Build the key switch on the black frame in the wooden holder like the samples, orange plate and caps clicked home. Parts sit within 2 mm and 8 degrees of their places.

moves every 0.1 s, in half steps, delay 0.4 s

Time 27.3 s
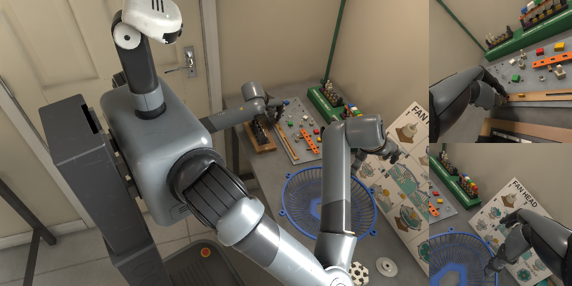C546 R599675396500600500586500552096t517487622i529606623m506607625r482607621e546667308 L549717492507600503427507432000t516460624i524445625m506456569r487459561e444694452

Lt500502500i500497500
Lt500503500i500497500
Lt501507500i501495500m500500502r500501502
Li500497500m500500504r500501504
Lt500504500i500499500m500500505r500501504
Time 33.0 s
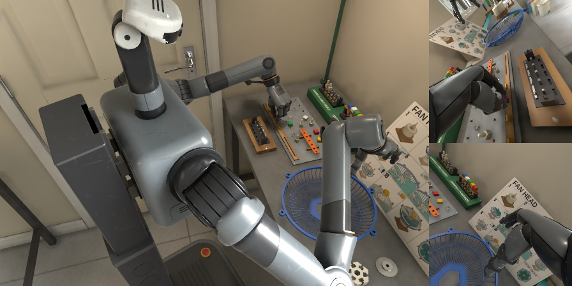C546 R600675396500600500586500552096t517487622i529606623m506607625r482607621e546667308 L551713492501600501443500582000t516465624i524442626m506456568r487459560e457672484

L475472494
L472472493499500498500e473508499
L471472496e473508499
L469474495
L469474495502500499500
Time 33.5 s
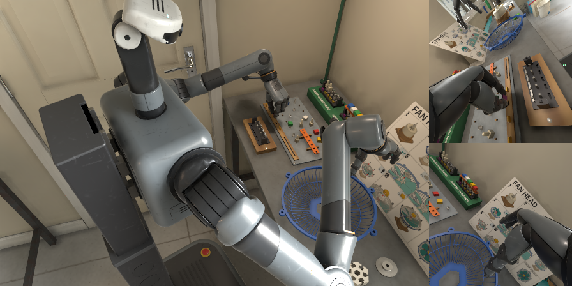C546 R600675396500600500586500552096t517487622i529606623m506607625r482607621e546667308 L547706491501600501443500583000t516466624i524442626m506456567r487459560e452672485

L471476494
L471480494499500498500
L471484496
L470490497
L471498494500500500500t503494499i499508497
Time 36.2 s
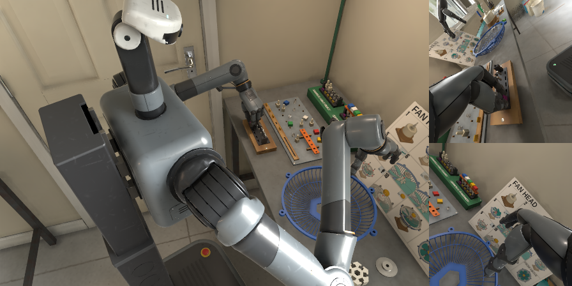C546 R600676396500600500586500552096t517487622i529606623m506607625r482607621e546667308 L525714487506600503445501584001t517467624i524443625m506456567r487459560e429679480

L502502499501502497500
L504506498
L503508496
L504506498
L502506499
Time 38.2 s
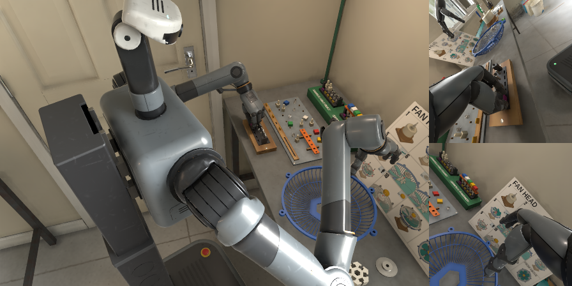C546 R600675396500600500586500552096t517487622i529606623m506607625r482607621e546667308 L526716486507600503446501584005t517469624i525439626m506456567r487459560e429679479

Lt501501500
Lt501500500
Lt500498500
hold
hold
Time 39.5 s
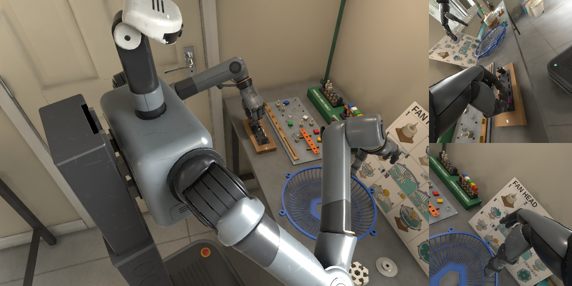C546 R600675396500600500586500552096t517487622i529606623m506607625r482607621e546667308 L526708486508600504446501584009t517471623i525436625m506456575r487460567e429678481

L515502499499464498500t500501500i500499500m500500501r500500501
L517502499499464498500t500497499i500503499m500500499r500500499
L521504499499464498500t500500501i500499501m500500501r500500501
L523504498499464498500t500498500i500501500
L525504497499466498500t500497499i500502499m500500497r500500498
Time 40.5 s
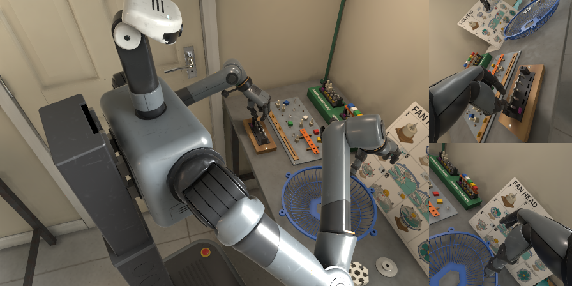C546 R600675396500600500586500552096t517487622i529606623m506607625r482607621e546667308 L534707486507600505408505538000t517466623i525442624m506456573r487460565e427685471

L525508497499466498500
L525506497499466498500
L525508497499464498500
L525510497500464500500
L525508497500466500500
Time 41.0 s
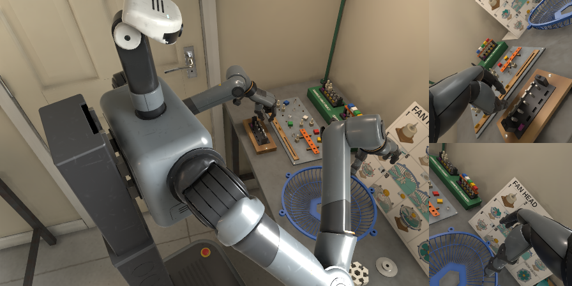C546 R600675396500600500586500552096t517487622i529606623m506607625r482607621e546667308 L541709485508600506400507505003t517468624i525439625m506456575r487460567e432690464

L526508499499466498500
L523508498499464498500
L519508498499464498500
L516508497499466498500e521504479
L513508498499466498500e517500494
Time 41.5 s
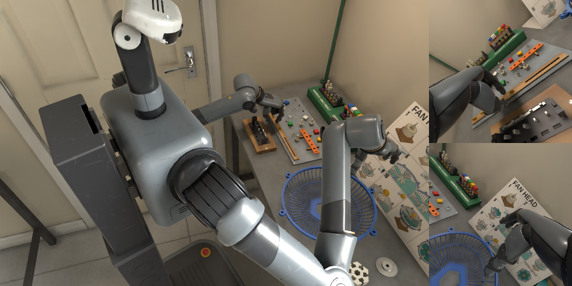C546 R600675396500600500586500552096t517487622i529606623m506607625r482607621e546667308 L548711485506600507404508472003t517468624i525439625m506456575r487460567e440694456

L508508498499464498500e515500495
L504508498499466498500e513500496
L502506499500480500500e505496506
L501506502
L501506502e496498511
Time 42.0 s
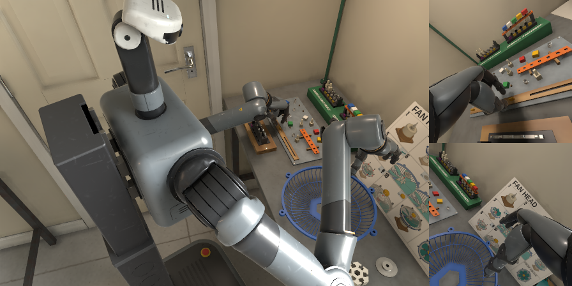C546 R600675396500600500586500552096t517487622i529606623m506607625r482607621e546667308 L552713484506600507417509445003t517468624i525439625m506456575r487460567e445695451

Le497500508
hold
hold
hold
L497504499
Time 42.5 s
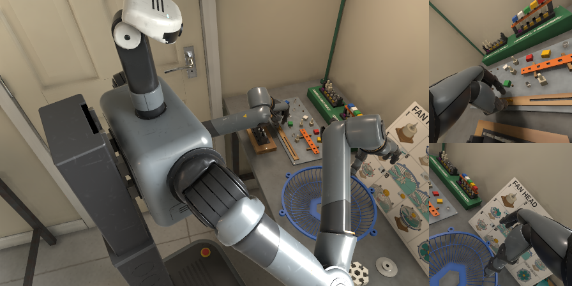C546 R600676396500600500586500552096t517487622i529606623m506607625r482607621e546667308 L553715484505600508427509432003t517468624i525439625m506456575r487460567e446694452

L497510499
L499512498
L500512500
L500510500
L500508500
L500504500
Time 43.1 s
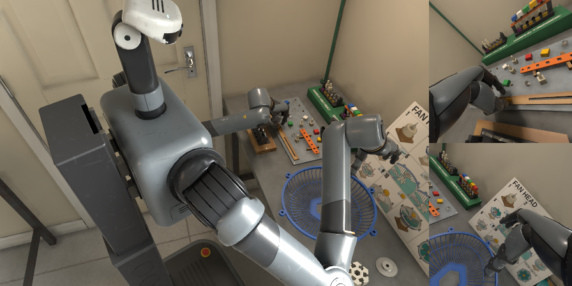C546 R600675396500600500586500552096t517487622i529606623m506607625r482607621e546667308 L552716484505600508427509432003t517468624i525439625m506456575r487460567e445694452

hold
hold
Lt500494499i500504500
hold
Lt500494500i500504500
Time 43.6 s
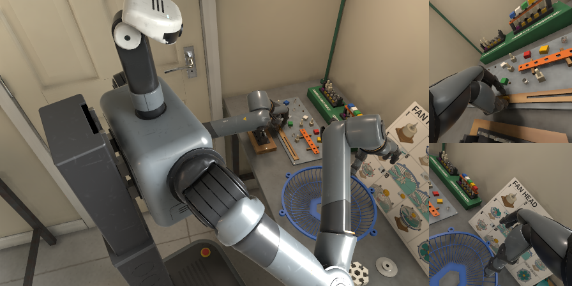C546 R600675396500600500586500552096t517487622i529606623m506607625r482607621e546667308 L553718484505600508427509432003t517468624i525439625m506456575r487460567e445694452

Li500504500
Lt500502500i500504500
Li500505500
Lt500497499i500502499
Lt501492498i500504498m500500498r500500498
Lm500500497r500500497
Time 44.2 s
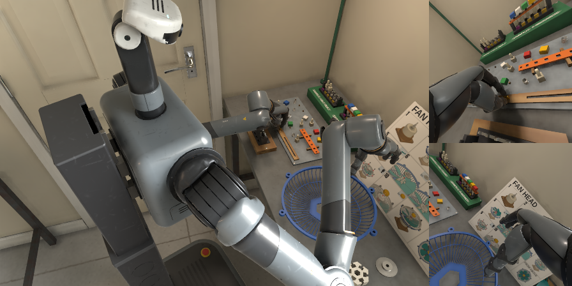C546 R600675396500600500586500552096t517487622i529606623m506607625r482607621e546667308 L553718484505600508427509432000t517462624i524444625m506456575r487460567e445694452

Lt501494499i500504498
L500496500m500500497r500500497
L500492500m500500497r500500497
L500484500m500500497r500500497
L500476500
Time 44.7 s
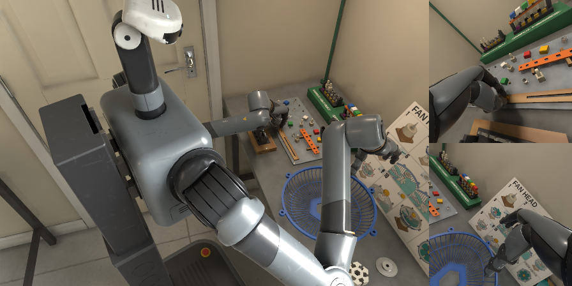C546 R600675396500600500586500552096t517487622i529606623m506607625r482607621e546667308 L553718484505600508427509432000t517462623i524446624m506456573r487460565e445694452

L491470495499500498500t501496499m500500497r500499498
L476470483498500496500
L454472469496500495500
L436470455496500495500
L427476449496500495500
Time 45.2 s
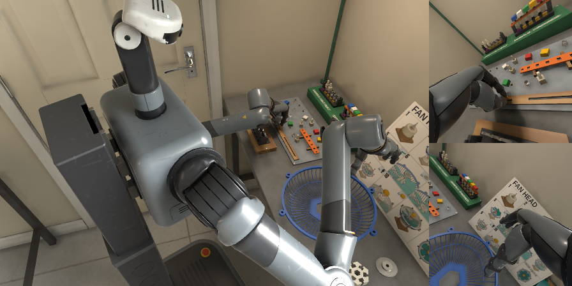C546 R600675396500600500586500552096t517487622i529606623m506607625r482607621e546667308 L552714484506600508427510432000t517461623i524446624m506456569r487460561e445694452

L425486445496500495500e423502468
L432504450496500495500
L447522463496500495500
L467530478496500497500
L486524489
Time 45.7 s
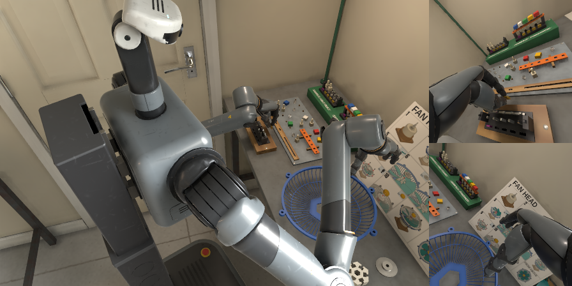C546 R600675396500600500586500552096t517487622i529606623m506607625r482607621e546667308 L540707475510599505427511432000t517461624i524446624m506456567r487459560e434696446

L498516496
L500510500
L500506500
hold
hold
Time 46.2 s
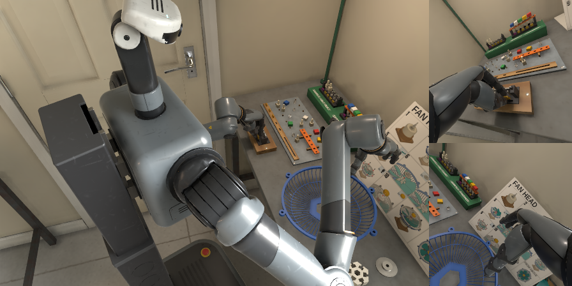C546 R599675396500600500586500552096t517487622i529606623m506607625r482607621e546667308 L528712466513599502428511432000t517461624i524446624m506456567r487459560e418695440

hold
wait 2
L501504502497498499500
L501506502496496500500
L501506502498496501500
L500502500
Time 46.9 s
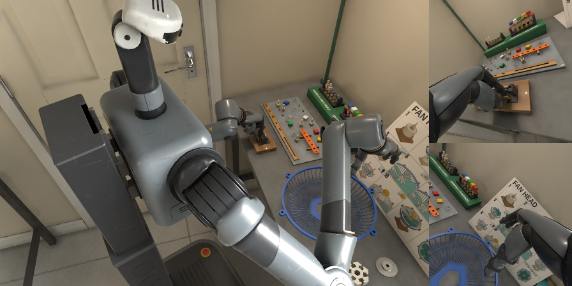C546 R600676396500600500586500552096t517487622i529606623m506607625r482607621e546667308 L528713466513599502428511432000t517461624i524446624m506456567r487459560e418695440

hold
hold
hold
hold
L499502503499500498500
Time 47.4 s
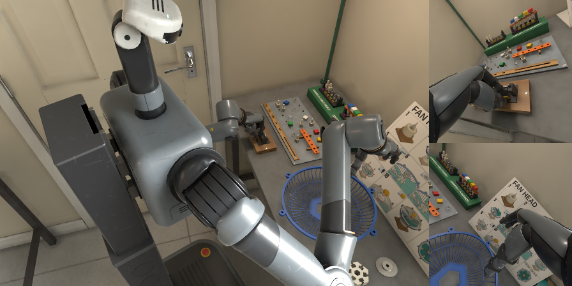C546 R600676396500600500586500552096t517487622i529606623m506607625r482607621e546667308 L528714466513599501429510430000t517461624i524446624m506456567r487459560e419695439

L499504503
L500506504
L500508504
L501508502
hold
L499502498
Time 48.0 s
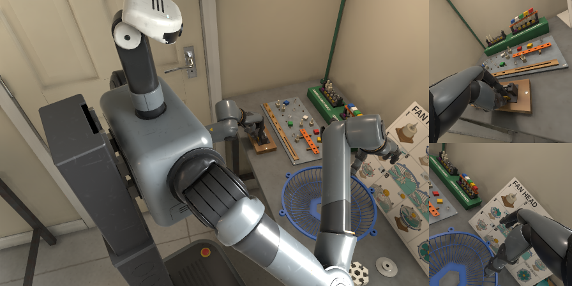C546 R600675396500600500586500552096t517487622i529606623m506607625r482607621e546667308 L528715467514599500429510430000t517461624i524446624m506456567r487459560e418695439

hold
hold
Li500503499
Lt500499500i500501500
Lt500501500i500499500
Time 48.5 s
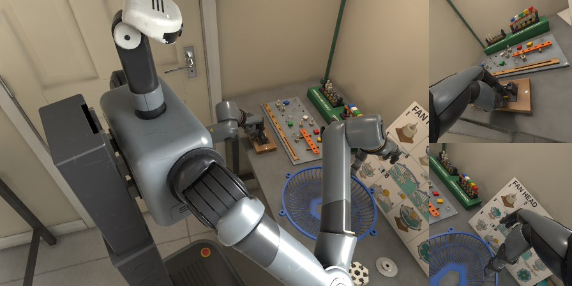C546 R600675396500600500586500552096t517487622i529606623m506607625r482607621e546667308 L528716467514599500429510430000t516461624i524446624m506456567r487459560e418695439

Lt500502500i500499500
Lt500502500i500498500
Li500499500
hold
Lt500501500m500500501r500500501
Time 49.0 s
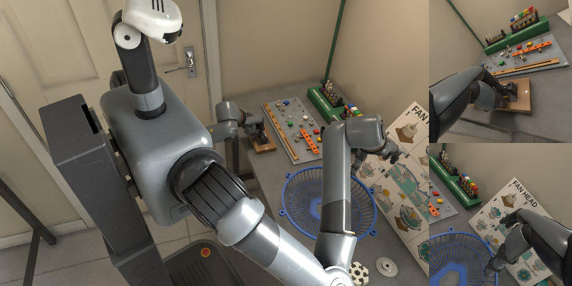C546 R600675396500600500586500552096t517487622i529606623m506607625r482607621e546667308 L528716467514599500429510430000t516462624i524444625m506456567r487459560e418695439

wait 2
L500474500
L501452502
L507462514501500502500t501501500m500500502r500501502
L517484532503500505500t500503500i500498500m500500505r500501504
L532498558503502505500t500504500i500496500m500500505r500501504
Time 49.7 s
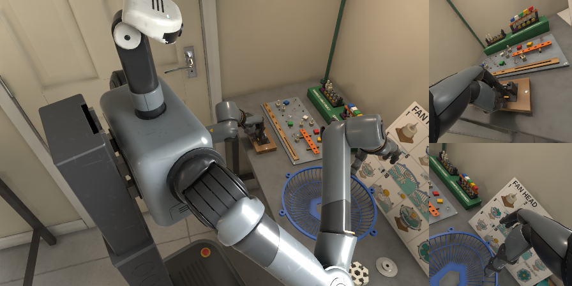C546 R600675396500600500586500552096t517487622i529606623m506607625r482607621e546667308 L528716467514599500429510430000t516464624i524443625m506456568r487459561e418695439

L542504580504502505500t500503500m500500504r500500503
L547506589506502504500m500500503r500500502e551494556
L548508588504500505500e551488556
L548512588504500505500r500500501e551486551
L545514585506502504500
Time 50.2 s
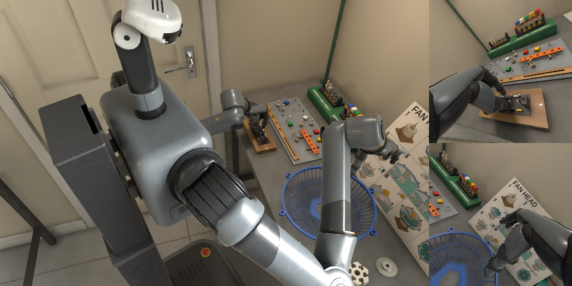C546 R600675396500600500586500552096t517487622i529606623m506607625r482607621e546667308 L534709479510599502428509431003t516467624i525440625m506456573r487460565e429696446

L535516565505502502500
L523516544505500502500
L510514522
L503510505
hold
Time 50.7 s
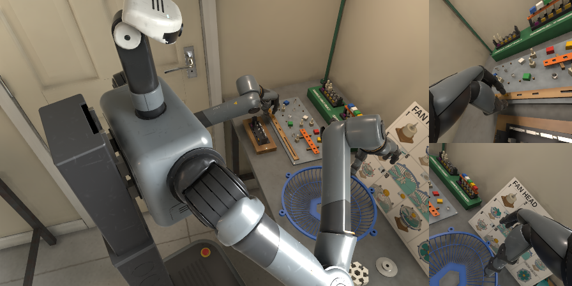C546 R600676396500600500586500552096t517487622i529606623m506607625r482607621e546667307 L546713501506600506427509432003t516468624i525439625m506456575r487460566e442692459

hold
L500500500
hold
hold
L500504500500502500500
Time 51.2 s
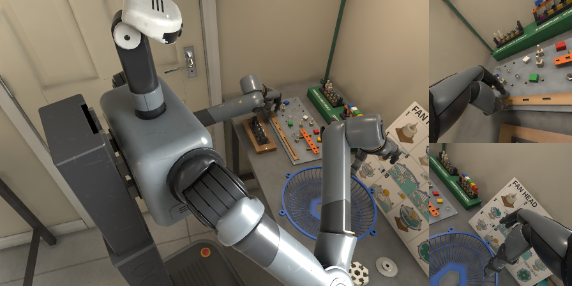C546 R600675396500600500586500552096t517487622i529606623m506607625r482607621e546667308 L548715504506600508427510432003t516468624i525439625m506456575r487460566e443692460

L500508500500504500500
L500512500
L500514500
L500512500
L497508499
hold
L500500500
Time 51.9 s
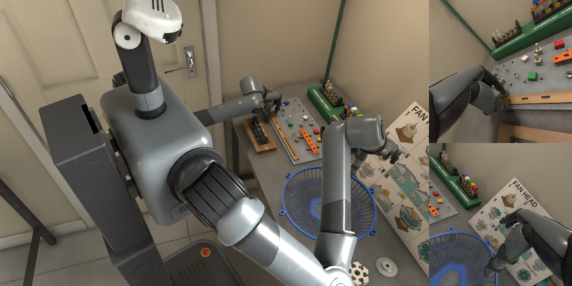C546 R600675396500600500586500552096t517487622i529606623m506607625r482607621e546667308 L548717504506600508426510433003t516468624i525439625m506456575r487460566e442692460

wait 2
Lt500497500i500502500
Lt500494500i499504500
hold
Lt500495500i499504500
Lt500495500i499504500
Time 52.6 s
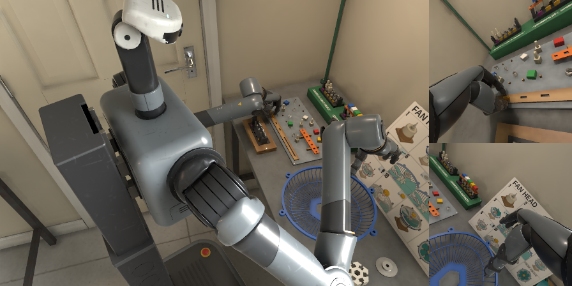C546 R600676396500600500586500552096t517487622i529606623m506607625r482607621e546667308 L548718504506600508426510433003t516468624i525439625m506456575r487460566e442692460

Lt500495500i499505500
Lt501498499i500502500
Lt501495498i499504498m500500499r500500499
Lt502494497i500505497m500500497r500500497
Lt501492498i499506498
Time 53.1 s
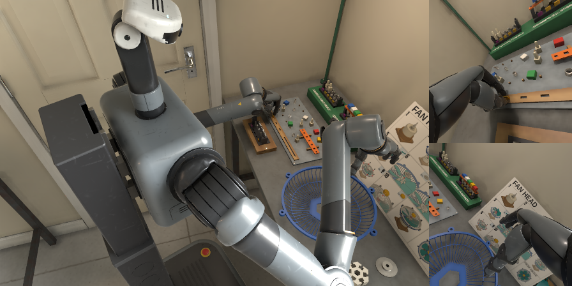C546 R600675396500600500586500552096t517487622i529606623m506607625r482607621e546667308 L548718504506600508426510433000t516461624i524444625m506456575r487460566e442692460

Lm500500497r500500497
L500494500m500500497r500500497
L500488500t502493498m500500497
L501478502m500500497r500499498
L499474498t502495498i500504498
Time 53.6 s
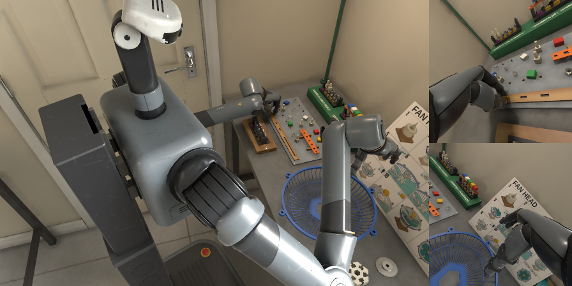C546 R599675396500600500586500552096t517487622i529606623m506607625r482607621e546667308 L548718504506600508426509433000t516461624i524446625m506456572r487460564e442692460

L491476486
L480478472496500497500
L465482450496500495500m500500501
L455482433496498495500
L450484422496498497500
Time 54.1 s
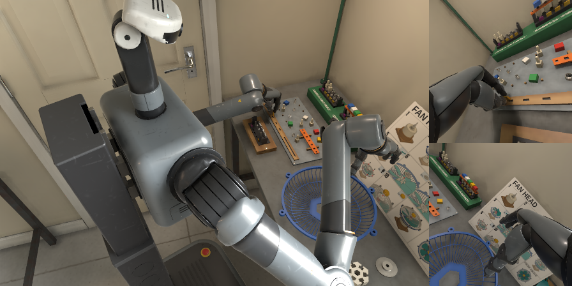C546 R600676396500600500586500552096t517487622i529606623m506607625r482607621e546667308 L548713503506600508426510433000t516460624i524445625m506456568r487459560e443691460

L447486421496500497500
L450494422496500495500e441504460
L451500426496500495500
L462510443496500497500i500506498
L475518461496500497500t502494499m500500499
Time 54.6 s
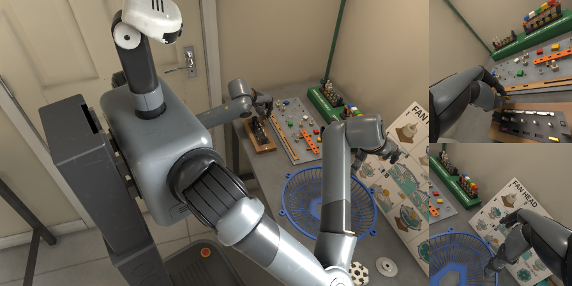C546 R600675396500600500586500552096t517487622i529606623m506607625r482607621e546667308 L536708485510599504427510433000t516460623i524445625m506456569r487459560e430695450

L489520481t502495499
L496516495i500505499
L500512500498500501500
L500508500m500500501
L500504500r500500501
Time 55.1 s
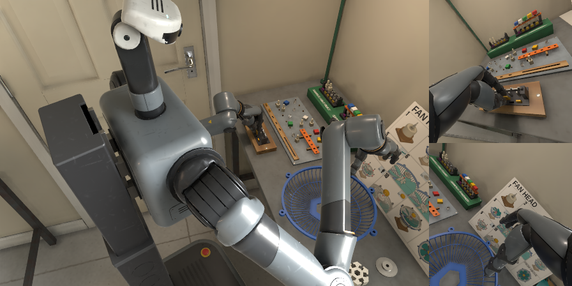C546 R599675396500600500586500552096t517487622i529606623m506607625r482607621e546667308 L527711472514599502427511432000t516460624i524446625m506456568r487459560e419695442

hold
hold
hold
hold
L499504503500502496500
L497506504500504491500
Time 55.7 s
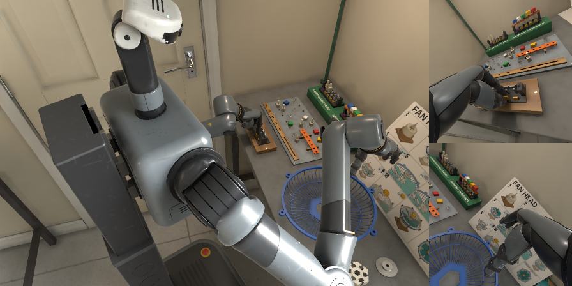C546 R600675396500600500586500552096t517487622i529606623m506607625r482607621e546667308 L527713472513599501427510432000t516460624i524445625m506456569r487459561e417694441

hold
L500500500500500496500
hold
hold
hold
hold
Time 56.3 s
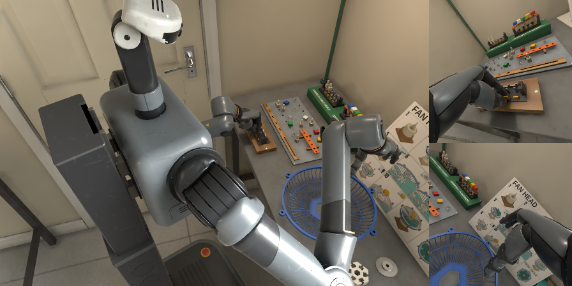C546 R599675396500600500586500552096t517487622i529606623m506607625r482607621e546667308 L527714472518598501427514433000t516460624i524445625m506456569r487459561e415694440

L500502500
L500504500502500499500
L501506502
L502506504502500499500
L502506504
L500506500
L500504500
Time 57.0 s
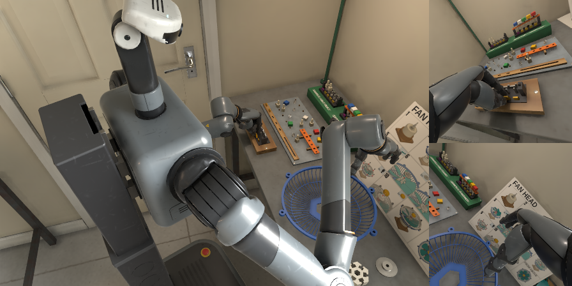C546 R600675396500600500586500552096t517487622i529606623m506607625r482607621e546667308 L527714472519598501427515433000t516460624i524445625m506456569r487459561e414694440

L500502500
hold
hold
Lt501498499i500503499
Lt499500500i500501500
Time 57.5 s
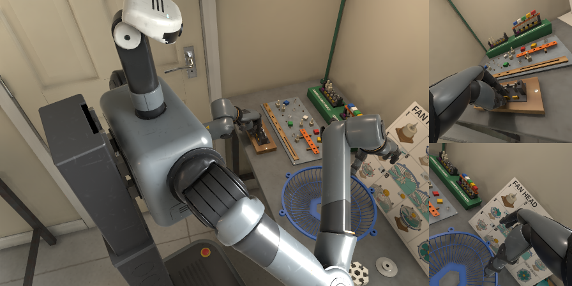C546 R600675396500600500586500552096t517487622i529606623m506607625r482607621e546667308 L527716473519598502427515433000t516460624i524445625m506456569r487459561e414694440

Lt500501500i500499500
Lt500501500i500498500
Lt501502500i500497500
Lt500503500i500497500
Lt500503500m500500501
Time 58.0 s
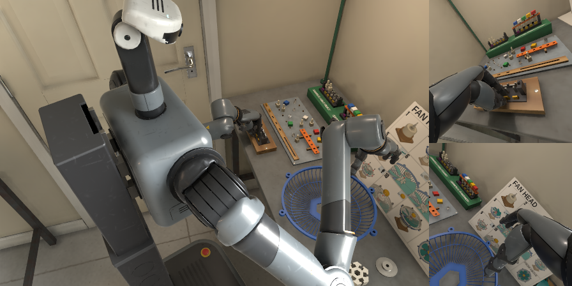C546 R600675396500600500586500552096t517487622i529606623m506607625r482607621e546667308 L527716473519598502427515433000t516461624i524445625m506456569r487459561e414694440

L499500498t500502500m500500502r500501502
Lm500500502
hold
L500500500
hold
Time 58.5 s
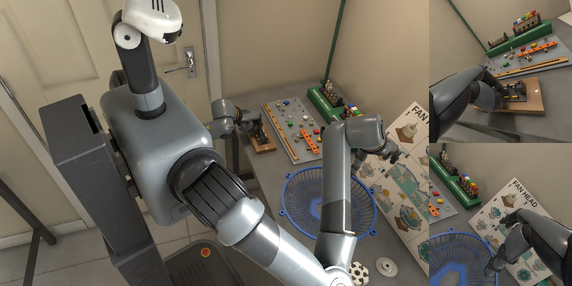C546 R600675396500600500586500552096t517487622i529606623m506607625r482607621e546667308 L527716473519598502427515433000t516464624i524442625m506456569r487459561e414694440

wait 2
L500474500i500501499
L501450502
L506460513501500502500
L512484525501500506500t500503500i500497501m500500502r500500502
L521498550502498508500i500497501m500500503
L530504568503498505500t501503500i500497500m500500503r500500503
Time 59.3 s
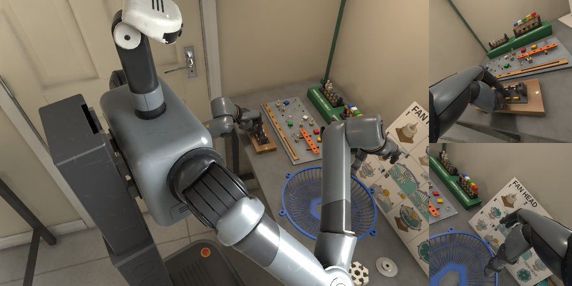C546 R600675396500600500586500552096t517487622i529606623m506607625r482607621e546667308 L527712472519598502427516433000t516465624i524442625m506456571r487460563e414694440

L535506578503500505500m500500502
L537508582503500505500
L538508584503498505500e548488555
L537510582504498505500
L537510582504500505500
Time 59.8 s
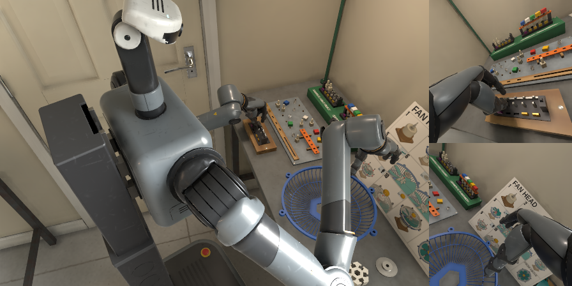C546 R600675396500600500586500552096t517487622i529606623m506607625r482607621e546667308 L534710486514599504427512433004t517468624i525439625m506456574r487460566e426694450

L533512575503500505500
L527512556503498505500
L516512534504498505500
L507510514504500503500
L502508504
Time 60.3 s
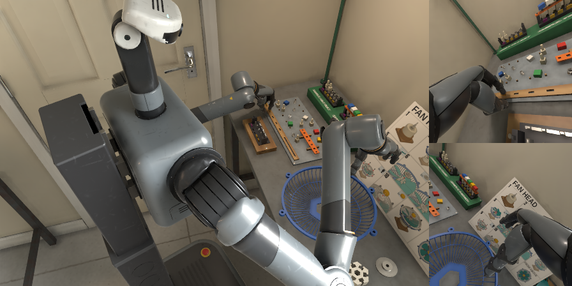C546 R600675396500600500586500552096t517487622i529606623m506607625r482607621e546667308 L543712507508599506427510433004t517468624i525439625m506456574r487460567e436692460

hold
hold
hold
hold
hold
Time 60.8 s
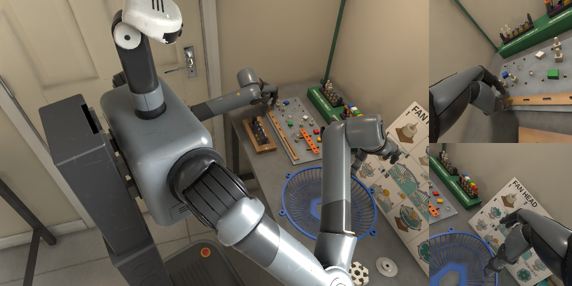C546 R600675396500600500586500552096t517487622i529606623m506607625r482607621e546667308 L546715513505600508427509433004t517468624i525439625m506456574r487460567e442689465

L500504500
L500508500
L499512498499502498500
L499512498
L498510501500500500500
L500508500
hold
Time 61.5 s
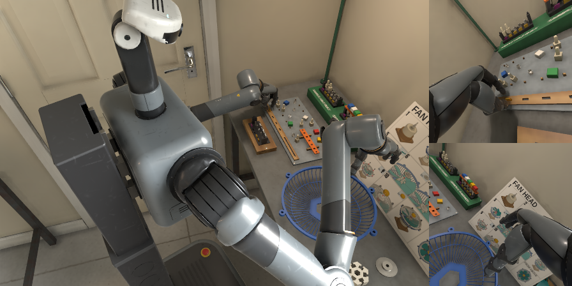C546 R600675396500600500586500552096t517487622i529606623m506607625r482607621e546667308 L546716513506600508427509433004t517468624i525439625m506456574r487460567e442690464

hold
hold
Lt500494500i500504500
hold
Lt500494500i500505500
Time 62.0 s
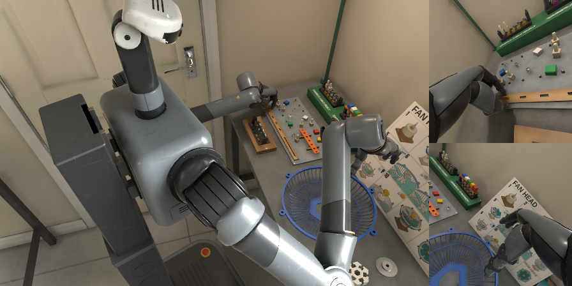C546 R600676396500600500586500552096t517487622i529606623m506607625r482607621e546667308 L546718513506600508426509433004t517468624i525439625m506456574r487460567e441690464

Lt500494500i500505500
Lt500494500i500505500
Li499505500
Lt501496498i500504498
Lt501494497i499506497m500500497r500500497
hold
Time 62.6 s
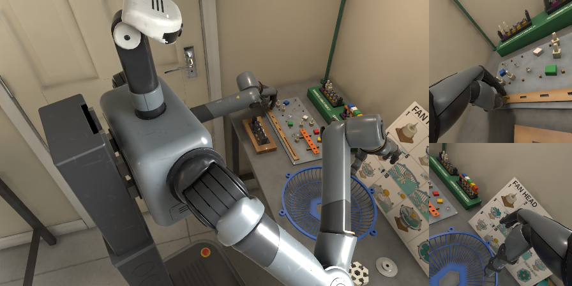C546 R599675396500600500586500552096t517487622i529606623m506607625r482607621e546667308 L546718513506600508426509433000t517461624i524444625m506456574r487460567e441690464

Lm500500497r500500497
L501496502i500504498m500500497r500500497
L501492502
L500482500m500500497r500500497
L500474500
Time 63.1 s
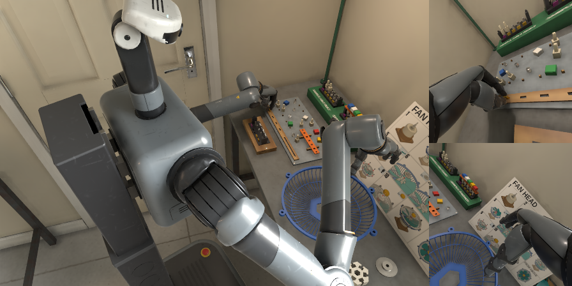C546 R600675396500600500586500552096t517487622i529606623m506607625r482607621e546667308 L546718513506600508426509433000t516461624i524446625m506456572r487460564e441690464

L496470491499500498500
L487468477496500497500t502495499m500500499r500499499
L475470457496500497500
L463474431496500497500
L453482416496500497500
